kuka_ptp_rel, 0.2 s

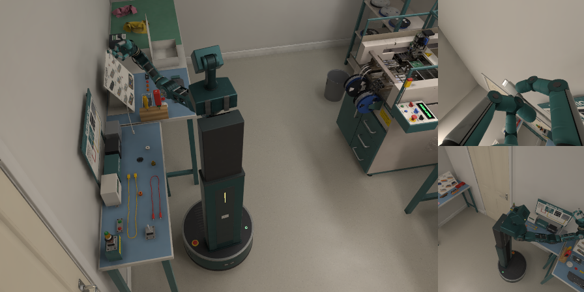R joints -27 70 47 151 -69 109, 497 417 1521, -51 77 38, -21 32 -92, 27, tips 0 30 106, 15 9 136, -15 9 136. Torso joints 725. Base. Camera -1234 347 2606, 63 -19 -75, -30 -95 -1

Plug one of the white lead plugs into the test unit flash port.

GRIP(22.8)
